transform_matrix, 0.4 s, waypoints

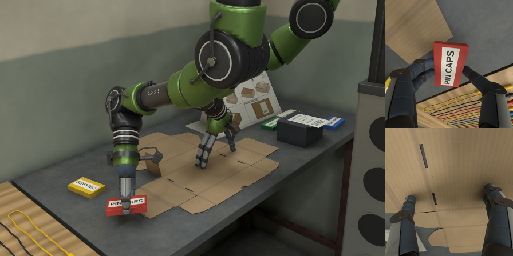R 443 -83 17, 9 1 -100, 2 100 1, 126, tips 0 -75 146, 12 74 147, -12 74 146. L 390 303 56, 6 7 -100, -78 62 0, 50, tips 0 33 145, 12 -34 147, -12 -34 147. Base. Camera -325 758 575, 67 -64 -38, -71 -71 -5
right matrix: -0.996 0.021 0.087 0.443 0.022 1.000 0.009 -0.083 -0.086 0.011 -0.996 0.017; gripper: 0.126; thumb: 0.000 -0.075 0.146; index: 0.012 0.074 0.147; middle: -0.012 0.074 0.146
left matrix: -0.617 -0.784 0.060 0.390 -0.781 0.620 0.072 0.303 -0.094 -0.002 -0.996 0.056; gripper: 0.050; thumb: 0.000 0.033 0.145; index: 0.012 -0.034 0.147; middle: -0.012 -0.034 0.147
base: 0.000 0.000 0.000

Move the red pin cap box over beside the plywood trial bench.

right matrix: -0.996 0.014 0.088 0.440 0.014 1.000 -0.004 -0.086 -0.088 -0.002 -0.996 0.007; gripper: 0.118; thumb: 0.000 -0.060 0.151; index: 0.012 0.046 0.154; middle: -0.012 0.074 0.147
left matrix: -0.937 -0.335 0.097 0.457 -0.333 0.942 0.035 0.363 -0.103 0.001 -0.995 0.036; gripper: 0.035; thumb: 0.000 0.026 0.144; index: 0.012 -0.026 0.146; middle: -0.012 -0.026 0.146
